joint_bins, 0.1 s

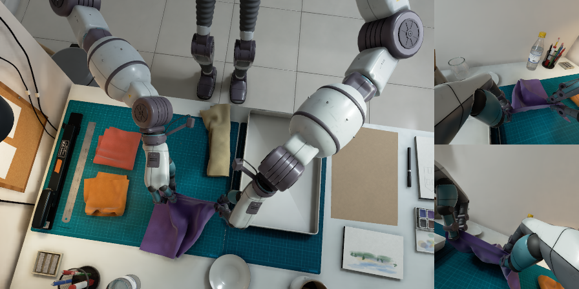R joints 49 31 -52 94 -3 -46 69, 813 -67 98, 41 22 -88, 91 -4 42, 0, tips 25 46 155, 30 66 156, 6 60 155. L joints 66 34 -61 79 60 -52 51, 820 84 101, -16 -50 -85, -98 -3 21, 0, tips 21 -49 154, 31 -64 155, 6 -62 155. Torso joints 527. Base. Camera 924 78 1038, -29 -3 -96, -14 99 1

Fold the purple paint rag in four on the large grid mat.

128 129 128 128 128 129 127 0 128 128 128 128 128 128 128 128 128 128 128 128 128 128 128 128 0 128 128 128 128 128 128 128 128 128 128 128 128 128
